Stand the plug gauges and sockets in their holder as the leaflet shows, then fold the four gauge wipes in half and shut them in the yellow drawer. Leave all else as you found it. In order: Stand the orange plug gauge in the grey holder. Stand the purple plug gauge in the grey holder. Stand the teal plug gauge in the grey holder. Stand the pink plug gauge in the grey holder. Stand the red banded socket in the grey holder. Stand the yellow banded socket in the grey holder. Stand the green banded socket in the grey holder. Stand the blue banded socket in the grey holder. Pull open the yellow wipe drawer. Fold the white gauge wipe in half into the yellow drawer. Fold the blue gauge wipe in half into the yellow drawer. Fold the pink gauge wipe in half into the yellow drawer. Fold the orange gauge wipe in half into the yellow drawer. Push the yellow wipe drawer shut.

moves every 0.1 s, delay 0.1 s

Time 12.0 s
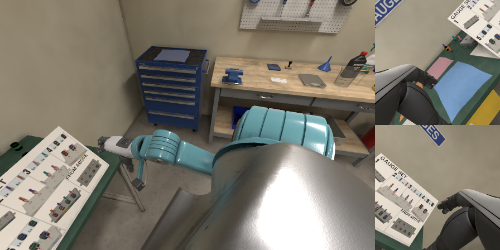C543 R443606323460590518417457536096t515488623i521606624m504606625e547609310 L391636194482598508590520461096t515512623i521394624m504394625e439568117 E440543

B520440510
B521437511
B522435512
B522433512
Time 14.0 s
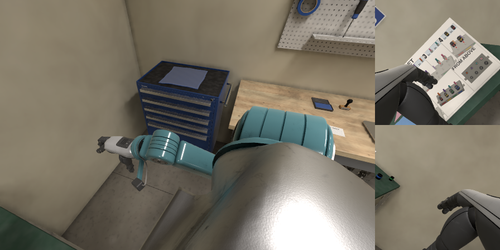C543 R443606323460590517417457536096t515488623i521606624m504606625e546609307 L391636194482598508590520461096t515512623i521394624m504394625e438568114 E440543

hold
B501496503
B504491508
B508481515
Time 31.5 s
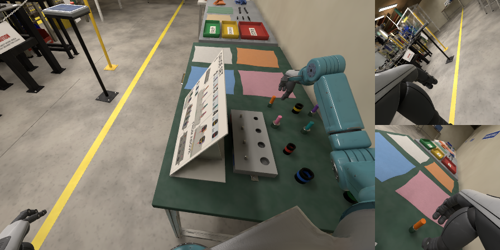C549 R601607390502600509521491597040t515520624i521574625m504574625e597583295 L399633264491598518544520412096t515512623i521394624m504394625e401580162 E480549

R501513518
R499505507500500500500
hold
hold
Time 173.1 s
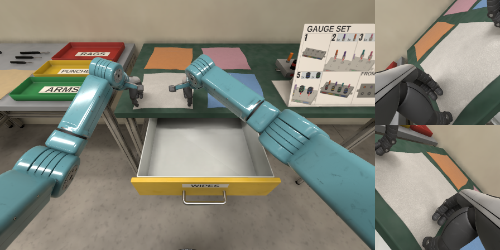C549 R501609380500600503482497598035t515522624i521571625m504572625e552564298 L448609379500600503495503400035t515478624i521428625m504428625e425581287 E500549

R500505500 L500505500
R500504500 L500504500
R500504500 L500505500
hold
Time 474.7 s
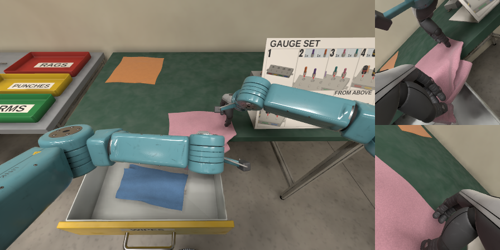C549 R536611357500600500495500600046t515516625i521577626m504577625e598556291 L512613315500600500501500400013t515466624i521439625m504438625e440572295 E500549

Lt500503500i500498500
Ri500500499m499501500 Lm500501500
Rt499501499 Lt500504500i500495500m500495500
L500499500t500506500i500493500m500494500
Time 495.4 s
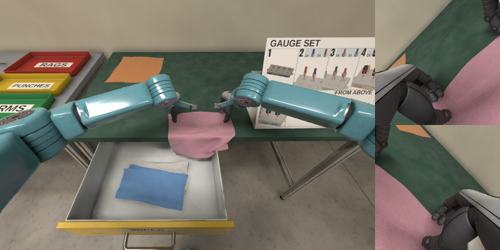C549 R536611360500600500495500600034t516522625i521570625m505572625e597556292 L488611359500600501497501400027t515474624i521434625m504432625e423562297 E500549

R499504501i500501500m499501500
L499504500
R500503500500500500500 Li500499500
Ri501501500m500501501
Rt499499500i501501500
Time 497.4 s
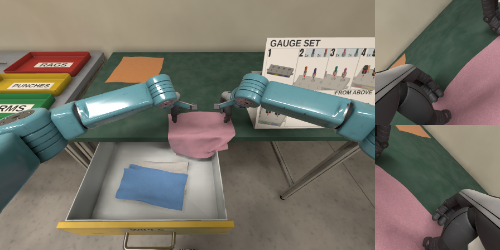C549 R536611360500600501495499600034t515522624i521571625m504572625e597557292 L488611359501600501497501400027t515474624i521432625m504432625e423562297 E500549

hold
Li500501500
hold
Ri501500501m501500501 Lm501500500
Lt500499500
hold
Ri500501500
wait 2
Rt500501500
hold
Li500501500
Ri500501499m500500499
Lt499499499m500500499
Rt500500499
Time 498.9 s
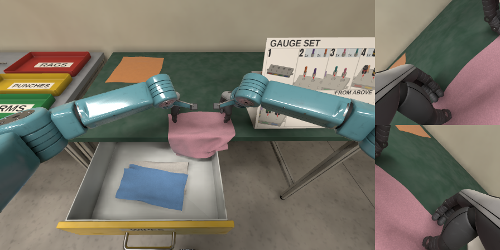C549 R536611360500600501496499600034t515522625i521572625m505571625e597557292 L488611359500600501497501400027t515474624i521433625m504433625e423562297 E500549

Rm499500500
Lt499498500
Ri500500501 Lm500500501
Li499501500
Rm500500501
Rt500501501
hold
Li500501500
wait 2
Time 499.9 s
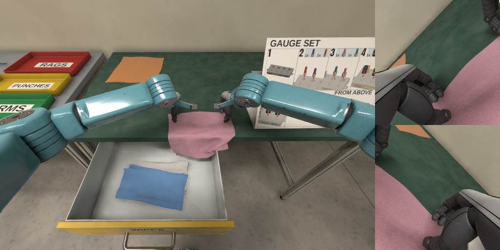C549 R536611360500600501495499600034t515522625i521571626m504571625e597557292 L488611359501600501497501400026t515474625i521433626m504433625e423562297 E500549

hold
Rt501500500 Lt500498500
R500503501 L499504501m499500500
Rm501501500
Li501501500
hold
Rm500501500 Lm500499500
Rt501500499
L500504501m501499500
R500503501
hold
Rt499500501i500501500m499501501 Li500500499
hold
Lm500501500
hold
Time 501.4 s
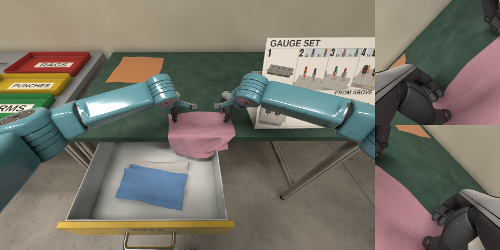C549 R536611360500600501495499600034t515522625i521571625m504571625e597557292 L488611359500600500497500400026t515474625i521433625m504432625e424562297 E500549

Lt500498499i500499501
hold
Lt500497499
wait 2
Lt500499500m499500500
Rm500502500 Li499499500
hold
Rt500500499i500501499 Li500498500
hold
Ri500501500 Lt501500500
Li500498501m501500501
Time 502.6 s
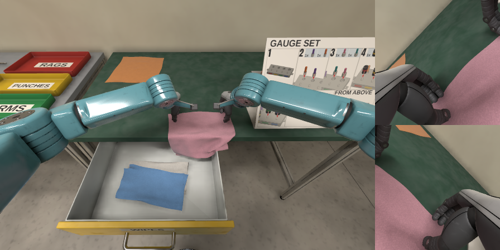C549 R536611360500600501495499600035t515522624i521572625m504572625e596557292 L488611359500600501497501400025t515473624i521433625m504433625e423562297 E500549

Ri500500501
Rt499500501
Lt500501501
hold
hold
Rm500500501
hold
hold
Lt500502500m500499500
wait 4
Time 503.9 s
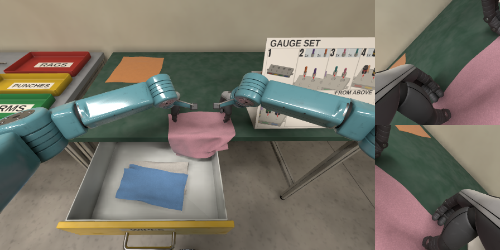C549 R536611360500600501496499600034t515522624i521571626m505572625e596556292 L488611359501600501497501400026t515473624i521433625m504433625e423562297 E500549

Ri500499500m501501500 Lt500502500
hold
Rt499500499
Lt500503501m499499500
hold
Rt499500500
Rm499501501
R500503500t500500501
Li501497500
Rt501500500i500501499 Lm501500500
Rt501500500m500501500
Ri500501500
Li500499500
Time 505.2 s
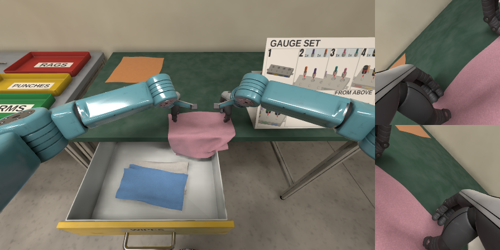C549 R536611360500600501495499600034t515523624i521572625m504572625e596557292 L488611359500600501497501400027t515473624i522431625m504432625e423562297 E500549

Lt500504500
Li499500500
hold
L500503500t500508500i499496500m500495500
L500500500t500510500i500494500m500493500
Rt502499500 L500497498499500500500t500510501
Ri500499500 L501496495t500512500i500489500m500490500
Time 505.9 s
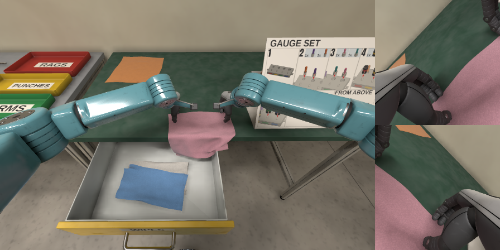C549 R536611360500600501495499600034t515522624i521571625m504571625e596556292 L488611359500600500497500400038t515480624i521428625m504428625e423562297 E500549

L501497492t500504500i500494500m500494500
L501499491t500499500i500498500m500498500
L500501492
L500503495
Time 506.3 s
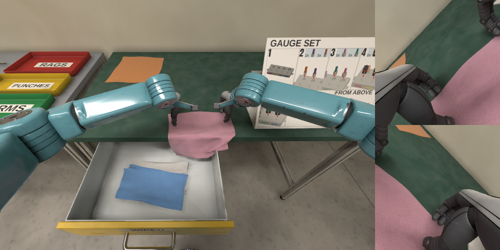C549 R536611360500600501495499600034t515522624i521571625m504571625e596556292 L488609355501600500497500400049t515485624i521422625m504422625e422563296 E500549

Rt502500501i500500501 L500504498
L500505499
L500504500
hold
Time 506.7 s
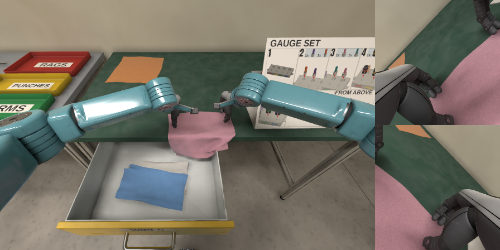C549 R536611360500600501495499600034t515522625i521571626m504572625e597556292 L488611354501600500497500400047t515484624i521422625m504422625e422563296 E500549

hold
L500503499t500498500i500502500m500502500
Ri500501499 Lt500493499i500503500
Rm500499500 L500503498t501484497i500509499m500505499
L500503498t502475494i500515497m500508498
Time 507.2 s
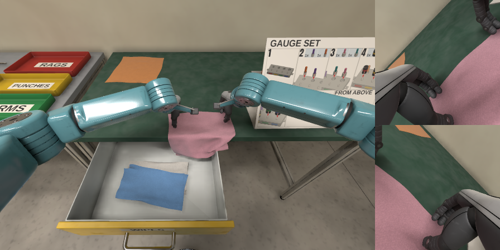C549 R536611360500600501495499600034t515522625i521571625m504572625e596556292 L488611354501600500497500400038t515478624i521425625m504423625e422564296 E500549

Rt502500499 L500503498t502474493i499518496m500510498
L500502497i499515497m500509499
Lt501492498m500508499
Rt501500500 L500501498t500500501i500502500
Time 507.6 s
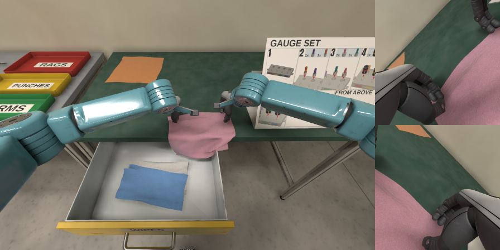C549 R536611360500600501495499600034t516522624i521571625m504571625e596556292 L488611353500600500497500400001t517454618i520442622m504434623e421564295 E500549

L499501498t499504503i501500501m500503500
L499501498t499506503i501498501m500502501
Rm500501500 Lt499507504i500498502
Lt499506503i500497502m500500502
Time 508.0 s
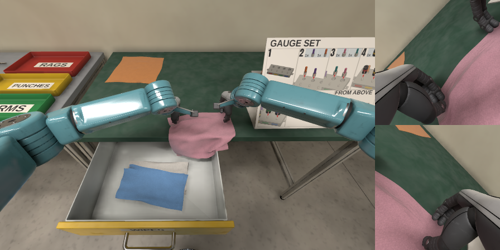C549 R536611360500600501495499600034t516522624i521571625m504571625e596556292 L488611352500600500497500400006t516460621i521441623m504437624e421564295 E500549

Ri500500501 Lt500505502
Lt500503501m500501501
Rt500500501 Lt500503501
L500502499497500501500t500503501i500498501
L500501498492500501500t500505501i500497501m500499500
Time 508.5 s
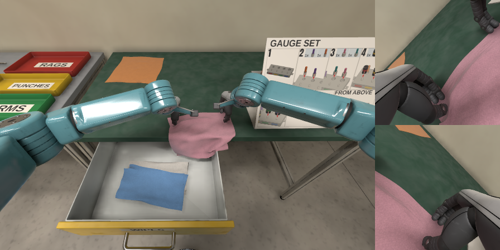C549 R536611360500600501496499600034t516522625i521571626m504572625e596557292 L488611352500600500497500400010t515463623i521440624m504437625e421564296 E500549

L500501498488500500500t500509501i500493501m500496500
Rt499499500 L500500499486500500500t500509501m500496500
Ri499500500 L500500500487500501500i500495500
L500500499488500501500t500506500i500493500m500496500
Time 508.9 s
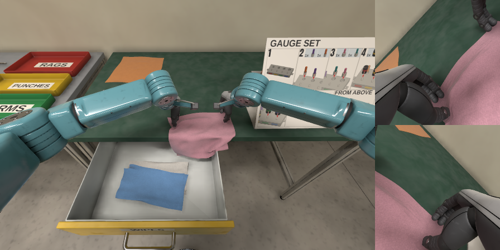C549 R536611360500600501496499600034t516523625i521571626m504572625e596556292 L488610351500599484497484401024t515472624i521434625m504433625e425561297 E500549

L500500498491500500500t500505500i500493500m500496500
L500501497495500500500t500506500i500491500m500494500
Ri500500499 L500501496499500500500
L500502496502500500500t500506500i501490500m500495500
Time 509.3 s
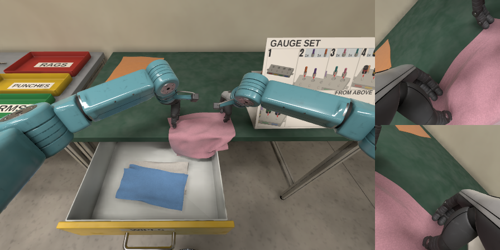C549 R536611360500600501495499600034t515523625i520571626m504572625e596556292 L488609350500597475497475403036t515478624i521427625m504428625e426561298 E500549

L500502496504500500500m500496500e493500499
Rt500499499i501500500m500499500 L500503495507500500500t500506500i501490501m500494501e491501498
L500504495509500500500i501490501m500494501
L500504496510500500500t500503500
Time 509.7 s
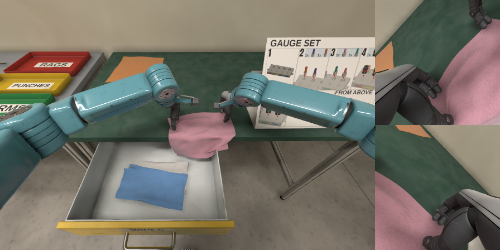C549 R536611360500600500496500600034t515523624i521571625m504572625e596556292 L488609348500599483497483402048t515484624i521421625m504422625e422561297 E500549

L500505498509500500500i500492500m500495500
L500505499508500500500i500493500
Rt500499501 L500505500507500500500
Ri500501501m500499501 L500504500506500500500
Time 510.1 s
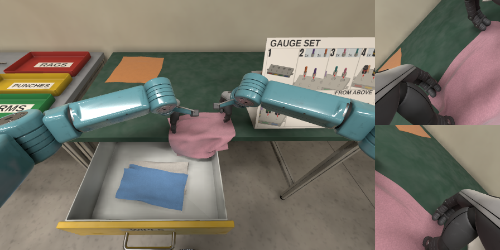C549 R536611360500600501495499600034t515522624i521571625m504572625e596557292 L488610347500600496497496400053t515486624i521417625m504419625e420563295 E500549

L500504500504500500500i500497500m499497501
hold
Lt501496500i500502500m500501500
Lt501492499i500506500m500503499
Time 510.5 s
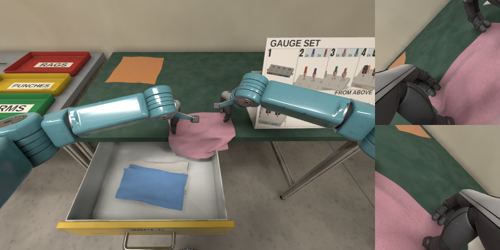C549 R536611360500600501495499600034t515522624i521571626m504571626e596557292 L488611347500600501497501400056t515486624i521414625m504417625e419564295 E500549

Lt501488499i500509500m500505499
Rt499499500 Lt501486498i500509499
Rm499499500 Lt502482497i500510499m500506499
L500503501t502483497i500508499m500506499
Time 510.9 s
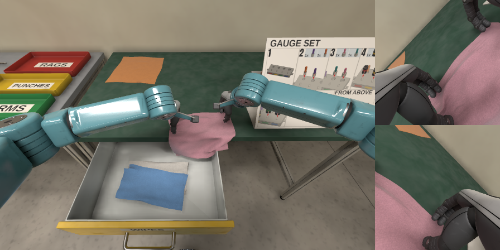C549 R536611360500600501495499600034t515522624i521571626m504572626e596557292 L488611347500600501497501400043t515480624i521423625m504422624e419564295 E500549

L500503499t501491499m500505500
Lt500498501m500504501
Ri500501499 L500502498499500500500t499503502
L500502497i500503500
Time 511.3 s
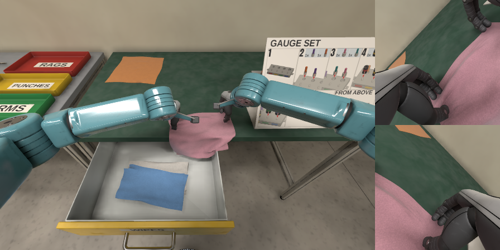C549 R536611360500600501495499600034t515522624i521571626m504571626e596556292 L488611347500600501497501400026t516467622i521427624m504427624e419564295 E500549

Ri500502500 Lt499503501m500503500
Ri500501500m500499499 L500503497
Lm500504500
Ri500499500 L500503497t499500500i500501500
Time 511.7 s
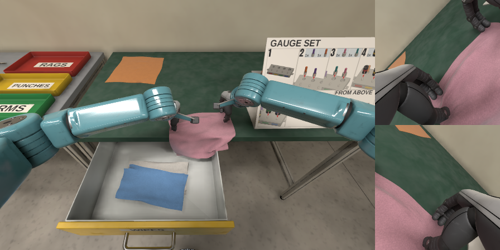C549 R536611360500600501495499600035t515522624i521572625m504571625e596556292 L488611347500600501497501400027t516469623i521429624m504426625e419564294 E500549

Rt500500501m501500500 Lt500495499i499505500m500506499
Rm501501501 L500503497t501488496i499509498m501509498
Lt502481493i499513497m501512497
L500503498t502485495
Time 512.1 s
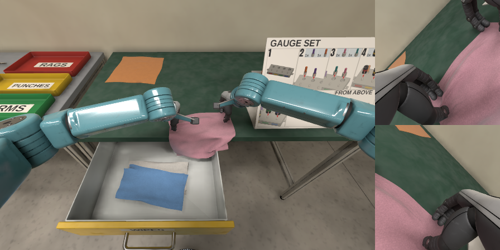C549 R536611360500600500496500600033t515523625i521572625m504571625e596556292 L488611346500600501497501400014t516462621i520436623m504431624e418565294 E500549

Rt500499500 L501502499t501494498i500504499m500506499
Rm499501500 Lt500501501i500501500
Lt499505503i500499501m500502501
Lt499507503i501497501m500501501
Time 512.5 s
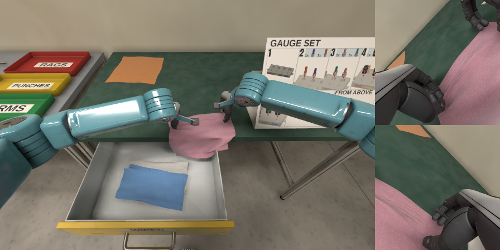C549 R536611360500600500496500600033t515523625i521571625m504571625e596556292 L488611345500600501497501400002t517455619i520440623m505436623e419565294 E500549

Rt500499499 Lt499507503i501497502
Lt499506502i500497501
Lt499505502i500497501m500501501
Rt500499500
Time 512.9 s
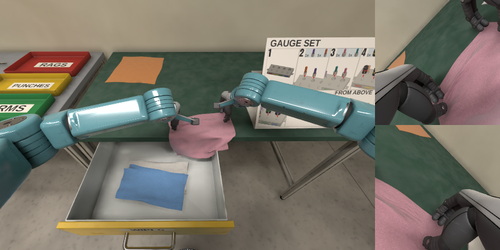C549 R536611360500600501495499600034t515522624i521571625m504571625e596556292 L488611345500600501497501400011t516462623i521438624m505436624e419565294 E500549

Lt500503501m500500501
Lt500503501i500498501
Rm500502501
Rt500499501 Lt500503501
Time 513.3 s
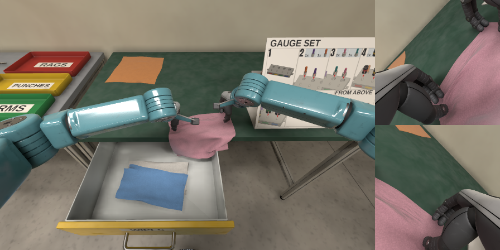C549 R536611360500600501495499600034t515522624i521571625m504571625e596557292 L488611346500600501497501400013t515464623i521436625m504436625e419565294 E500549

hold
Rm501502501
Ri500500501
L500504500t500504501i500499501
